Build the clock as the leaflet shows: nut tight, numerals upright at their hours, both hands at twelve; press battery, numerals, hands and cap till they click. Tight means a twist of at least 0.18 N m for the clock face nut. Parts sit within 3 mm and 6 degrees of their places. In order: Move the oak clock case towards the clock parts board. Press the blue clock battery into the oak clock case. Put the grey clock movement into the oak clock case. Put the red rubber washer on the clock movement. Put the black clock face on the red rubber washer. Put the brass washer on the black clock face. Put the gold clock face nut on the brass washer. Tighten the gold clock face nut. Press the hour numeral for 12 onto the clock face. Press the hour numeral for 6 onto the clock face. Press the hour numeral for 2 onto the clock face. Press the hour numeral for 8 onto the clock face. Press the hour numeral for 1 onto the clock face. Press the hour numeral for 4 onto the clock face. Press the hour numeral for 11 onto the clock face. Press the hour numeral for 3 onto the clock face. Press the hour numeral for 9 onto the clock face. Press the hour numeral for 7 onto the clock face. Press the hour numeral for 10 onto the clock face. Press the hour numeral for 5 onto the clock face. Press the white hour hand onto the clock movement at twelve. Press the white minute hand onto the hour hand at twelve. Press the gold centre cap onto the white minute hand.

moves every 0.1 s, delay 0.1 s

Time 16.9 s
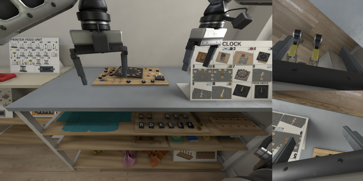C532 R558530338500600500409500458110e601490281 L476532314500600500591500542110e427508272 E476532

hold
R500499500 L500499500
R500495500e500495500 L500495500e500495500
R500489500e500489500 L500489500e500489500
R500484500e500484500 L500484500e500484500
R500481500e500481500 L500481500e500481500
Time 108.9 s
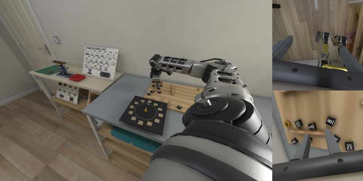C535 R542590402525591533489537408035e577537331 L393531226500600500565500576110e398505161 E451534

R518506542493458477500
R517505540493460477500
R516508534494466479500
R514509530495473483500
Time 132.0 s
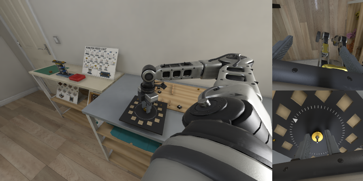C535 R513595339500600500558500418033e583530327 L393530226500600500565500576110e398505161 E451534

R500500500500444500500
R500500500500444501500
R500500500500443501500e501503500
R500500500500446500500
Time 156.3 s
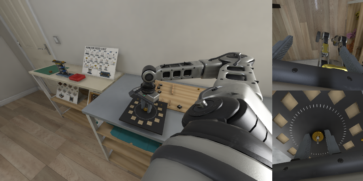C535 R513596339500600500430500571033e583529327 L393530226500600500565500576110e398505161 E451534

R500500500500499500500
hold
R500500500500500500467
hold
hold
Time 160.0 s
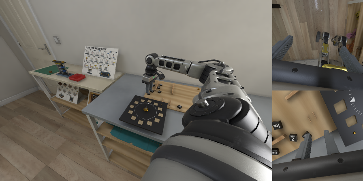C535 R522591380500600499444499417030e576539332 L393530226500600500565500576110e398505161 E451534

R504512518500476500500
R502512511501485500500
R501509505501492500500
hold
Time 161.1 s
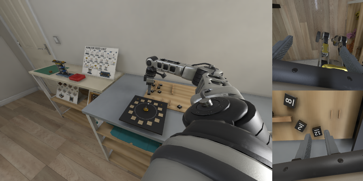C535 R523597388500600500482500402030e572543335 L393530226500600500565500576110e398505161 E451534

R500511501500497499500
R500513500500497499500
R500511500
R500506500
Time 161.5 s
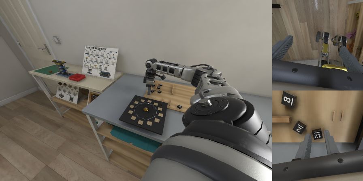C535 R523602388501600500486500401030e571544335 L393530226500600500565500576110e398505161 E451534

R500502500
hold
R500500500500500500470
hold
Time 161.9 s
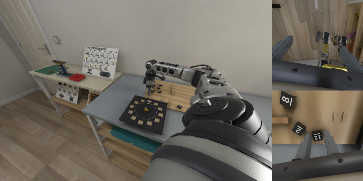C535 R523603388500600500486500401029e571544335 L393530226500600500565500576110e398505161 E451534

hold
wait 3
R500491500
R500482498500503500500
R499478491500516500500
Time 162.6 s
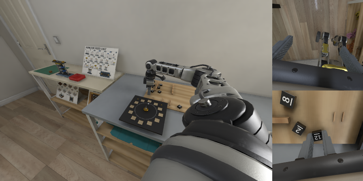C535 R523601388501600500486500401021e571544335 L393530226500600500565500576110e398505161 E451534

R498480483500531500500
R498484477500541500500
R498488473499545501500
R497491473499547501500
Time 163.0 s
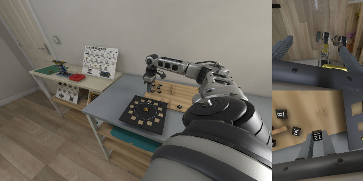C535 R523593382501600501448501415021e575539333 L393530226500600500565500576110e398505161 E451534

R497492473499548500500
R497494473499548500500
R497495474499547500500
R498496477499543500500
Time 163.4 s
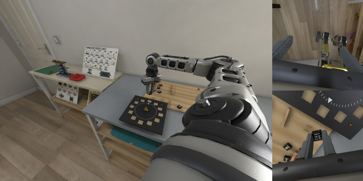C535 R521589370500600500404500471021e581533329 L393530226500600500565500576110e398505161 E451534

R498499480500537500500
R499504483500530500500
R499507487500523500500
R499505493500513500500
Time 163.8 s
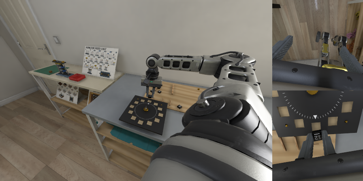C535 R521589361500600500404500527021e583529326 L393530226500600500565500576110e398505161 E451534

hold
hold
hold
R500505501
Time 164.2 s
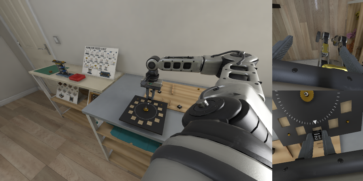C535 R520590359500600500407500537021e584528326 L393530226500600500565500576110e398505161 E451534

R501511500
R501512500
R500510500
R499508500
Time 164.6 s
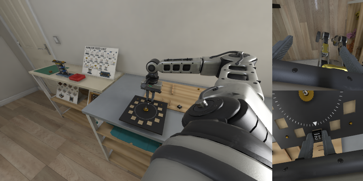C535 R521594359500600500407500537021e584528326 L393530226500600500565500576110e398505161 E451534

R500507500
R500505500
hold
hold
R500502500
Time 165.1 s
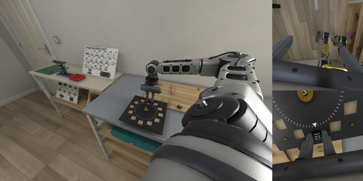C535 R520596359500600500407500537021e583529326 L393530226500600500565500576110e398505161 E451534

R500500500
R500499500
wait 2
R500499500500500500515
R500499500500500500507
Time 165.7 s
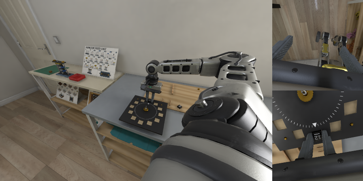C535 R520596359500600500407500537021e583529326 L393530226500600500565500576110e398505161 E451534

hold
hold
hold
hold
R501491500500499500500
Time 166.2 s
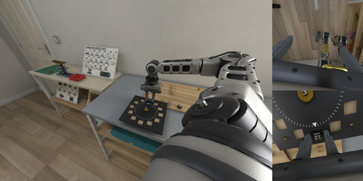C535 R521595359500600500407500537028e583529326 L393530226500600500565500576110e398505161 E451534

R503483500500496500500
R510483498501483498500
R519488496501469496503
R525494496501459494500e511485486
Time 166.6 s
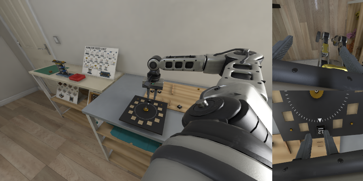C535 R524589358502600501402502520028e585526324 L393530226500600500565500576110e398505161 E451534

R529498495501454493500e511485484
R529500495500452493500
R530501495498452492500
R530503495497453490500
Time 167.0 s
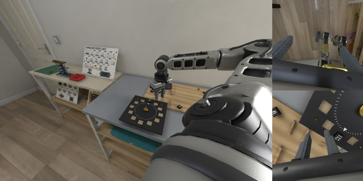C535 R536588356510599506413512453031e590519317 L393530226500600500565500576110e398505161 E451534

R529503495497453490500
R529503494496452490500
R530503495495453489500
R529504495494455489500
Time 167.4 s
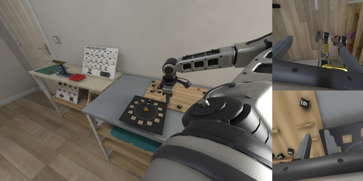C535 R548590354518598511460517410031e593511309 L393530226500600500565500576110e398505161 E451534

R527506496493458489500e504490486
R526507497493461489500
R525508497493464489500
R520511498494473492500
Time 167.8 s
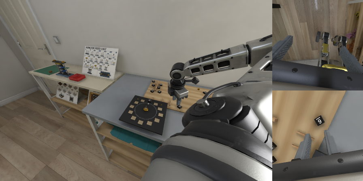C535 R561593352527595516531507405031e595506303 L393530226500600500565500576110e398505161 E451534

R514512500496484495500
R508508501498493497500
hold
R500500500500500500500
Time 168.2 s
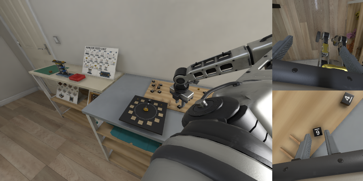C535 R567597352530594517551500414031e594504302 L393530226500600500565500576110e398505161 E451534

hold
R500501500
R501506501500499500500
R503511502500498500500
R504513503
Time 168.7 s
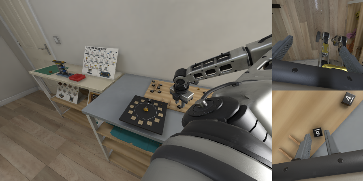C535 R567598353530594518552500415031e594504303 L393530226500600500565500576110e398505161 E451534

R504511502500499500500
R502506501
hold
R500500500
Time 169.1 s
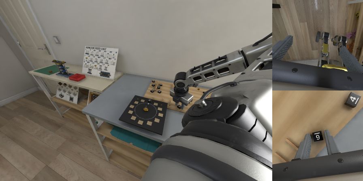C535 R568602353529594518553500415031e594506305 L393530226500600500565500576110e398505161 E451534

R500500500501500500469
hold
R500500500500500500500
hold
hold
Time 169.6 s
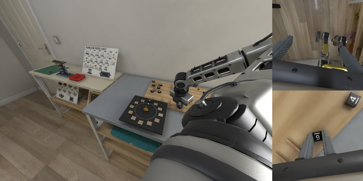C535 R568602353529594519553500415021e594505305 L393530226500600500565500576110e398505161 E451534

hold
Re505506497
Re509514495
Re511519494
Re511519493
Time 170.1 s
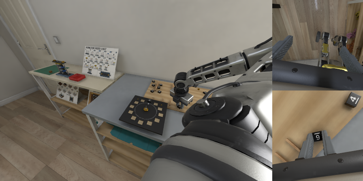C535 R568602353529594518553500415021e596508304 L393530226500600500565500576110e398505161 E451534

Re509519494
Re509518493
Re508519494
Re507520495
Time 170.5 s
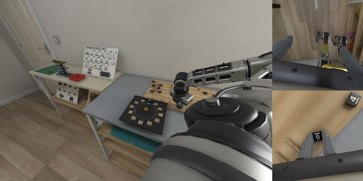C535 R568602353529594519553500415021e600517301 L393530226500600500565500576110e398505161 E451534

Re507521494
R500500500e506522494
Re505521494
Re504521494
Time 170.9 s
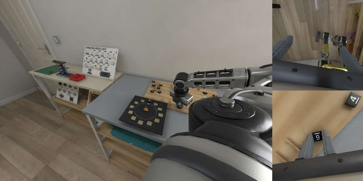C535 R568602353529594518553500415021e603526298 L393530226500600500565500576110e398505161 E451534

Re504521494
Re503516496
hold
hold
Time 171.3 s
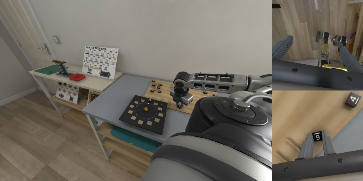C535 R568602353529594518553500415021e604534296 L393530226500600500565500576110e398505161 E451534

hold
hold
R499490499500501501500
R495481498500505502500
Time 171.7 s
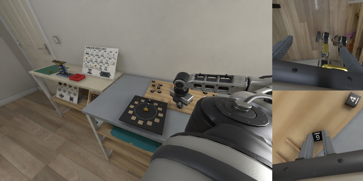C535 R568602353529594518553500415021e604535296 L393530226500600500565500576110e398505161 E451534

R484478491501518506500
R471479485502531510500e496510510
R463484481501541511500e493510518
R459490479500546512500e491508521
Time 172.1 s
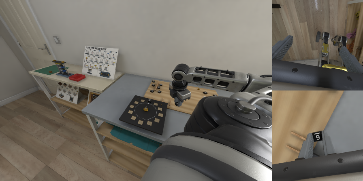C535 R559592349523597512522507403021e604536297 L393530226500600500565500576110e398505161 E451534

R457494477499548511500e489506522
R457494477497549509500e487503524
R457495477496549507500e487499524
R457495477495549506500e485499523
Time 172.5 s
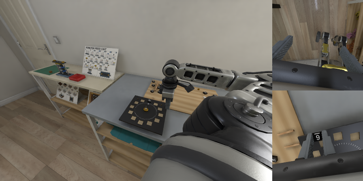C535 R541589339512599496450503413021e599539307 L393530226500600500565500576110e398505161 E451534

R457495477493549504500e484500523
R456495477491549502500
R457495477490548500500
R459496478489546499500
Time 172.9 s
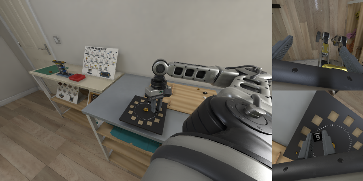C535 R522587329500598482405494470021e592538317 L393530226500600500565500576110e398505161 E451534

R463499481489541498500
R469503484490535498500
R477508488492525498500
R485511492495516499500
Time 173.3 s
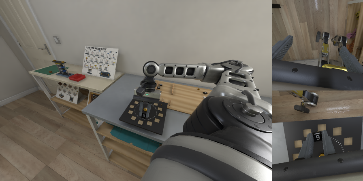C535 R507587321489595470404498527021e585536325 L393530226500600500565500576110e398505161 E451534

R493508497497508499500
hold
R500500500
hold
R500501500
R500506500
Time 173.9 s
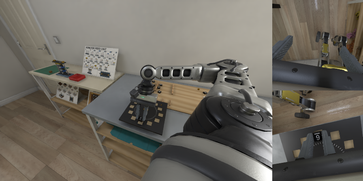C535 R505590319488594467407500537021e583535327 L393530226500600500565500576110e398505161 E451534

R500511500
R500511500
R500510500
R500508500
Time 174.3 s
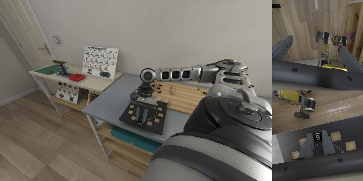C535 R505593319488594467407500537021e583536327 L393530226500600500565500576110e398505161 E451534

R500507500
hold
R500504500500500500500
hold
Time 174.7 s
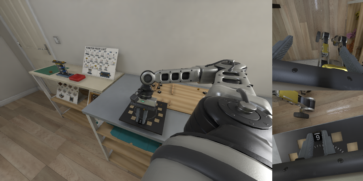C535 R504595319487594468407500537021e582536328 L393530226500600500565500576110e398505161 E451534

hold
R500502500
R500500500
hold
R500499500
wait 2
R500500500500500500514
R500500500500500500507
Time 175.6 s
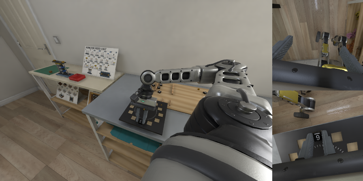C535 R505595319487594468407500537021e583536327 L393530226500600500565500576110e398505161 E451534

hold
hold
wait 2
R500491500
R500482502501499501500
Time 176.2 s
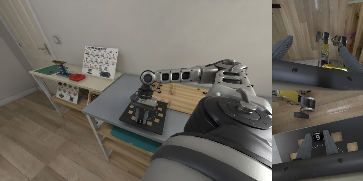C535 R505595319487594468407500537028e583536327 L393530226500600500565500576110e398505161 E451534

R503474510503491503500
R508471521505481505503
R512481535508470507500
R515494544510461509500
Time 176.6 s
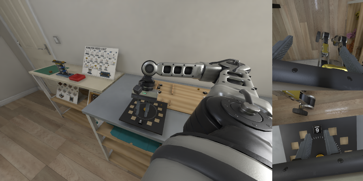C535 R506584324487595470403494523031e584535326 L393530226500600500565500576110e398505161 E451534

R516502548510456509500
R517506549510455508500
R517509549510455507500
R517509549510455506500
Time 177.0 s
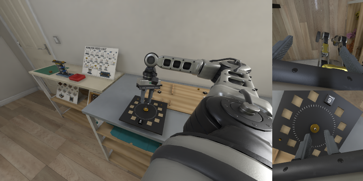C535 R513584344491597477410482460031e583535327 L393530226500600500565500576110e398505161 E451534

R517509549510455505500
R517509549510454504500
R516509549509454504500
R516509549509454503500
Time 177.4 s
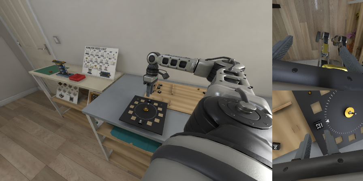C535 R520587366495599486458485410031e580535329 L393530226500600500565500576110e398505161 E451534

R516509548508456501500
R515510545508458500500
R513511538507464499500e486497509 Le500500501
R511512531505471499500
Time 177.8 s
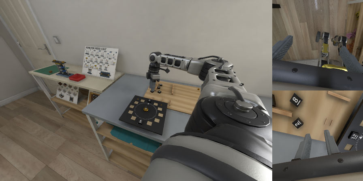C535 R527591386498600495523495403031e574535333 L393530226500600500565500576110e398505161 E451534

R507513522504480499500
R504515512502489499500
R501509506501495500500
hold
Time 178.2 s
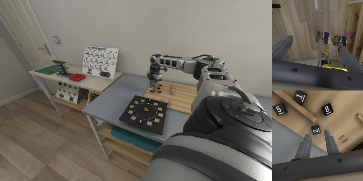C535 R531597396500600499552499415031e570534336 L393530226500600500565500576110e398505161 E451534

R500500500501500500500
R500500500
R500501500
R500506500
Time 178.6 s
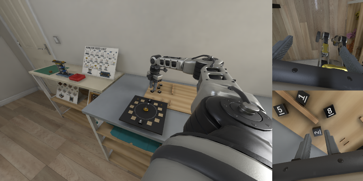C535 R531597396500600500554500416031e570535336 L393530226500600500565500576110e398505161 E451534

R500511500
R500513500500499500500
R500511500
R500506500
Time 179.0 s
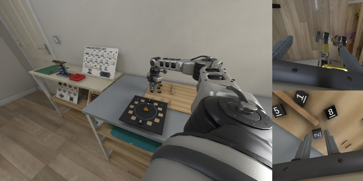C535 R531601396500600500554500416031e569535336 L393530226500600500565500576110e398505161 E451534

hold
R500501500
R500500500500500500469
hold
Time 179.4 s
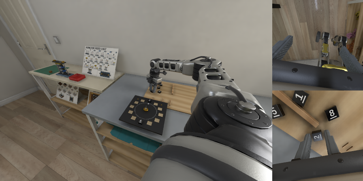C535 R531603396500600500554500416031e569535336 L393530226500600500565500576110e398505161 E451534

hold
hold
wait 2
R500492500
R500484498500501500500
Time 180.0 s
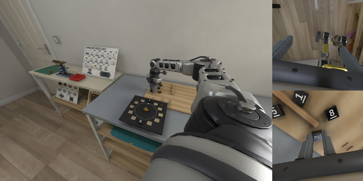C535 R531603396500600500554500416021e569535336 L393530226500600500565500576110e398505161 E451534

R500477490500506500500
R501475478500511500500
R503479462500519500500
R503486448499526500500
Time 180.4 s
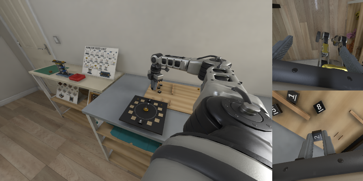C535 R531593389500600501544501410021e574535333 L393530226500600500565500576110e398505161 E451534

R503491441499530500500
R503493440499531500500
R503494441499530500500e526508471
R503496443499528500500e522509473
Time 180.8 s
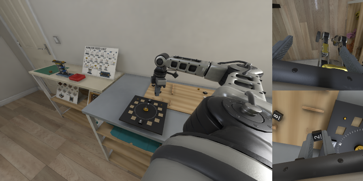C535 R533588364500600501500501400021e589536322 L393530226500600500565500576110e398505161 E451534

R502499452498524500500e518507477
R502502462498519501500
R501506474499513500500
R501508485499508500500
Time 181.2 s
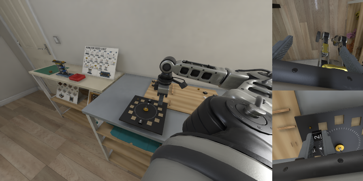C535 R534588345500600501468501405021e597539311 L393530226500600500565500576110e398505161 E451534

R500506493
hold
R500501500500500500500
R500500500
R500501500
